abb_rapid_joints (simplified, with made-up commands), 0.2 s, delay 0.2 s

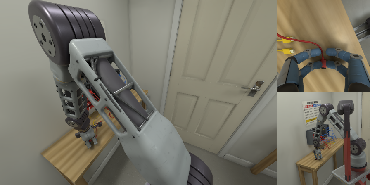R joints -16 38 121 -26 16 -134, 766 110 825, 16 -8 -98, -98 8 -16, 10, tips 18 -13 131, 18 13 131, -18 13 131, -18 -12 129. Torso joints 419. Base. Camera 276 132 1414, 65 -56 -51, -65 -76 0
MoveAbsJ [-16.1,38.1,120.6,-26.3,15.5,-133.7], v10, fine, tool0;
g_MoveTo 9.9;
Set_thumb [18.5,-13.2,130.7];
Set_index [18.4,12.7,130.7];
Set_middle [-18.4,12.7,130.8];
Set_ring [-18.4,-11.7,129.2];
Set_torso [419.0];
Set_base [0.0,0.0,0.0];

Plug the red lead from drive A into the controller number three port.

MoveAbsJ [-16.1,38.9,119.5,-26.3,16.1,-133.9], v30, fine, tool0;
g_MoveTo 10.4;
Set_thumb [18.4,-13.5,130.6];
Set_index [18.4,13.3,131.0];
Set_middle [-18.4,12.6,131.2];
Set_ring [-18.4,-14.8,133.1];
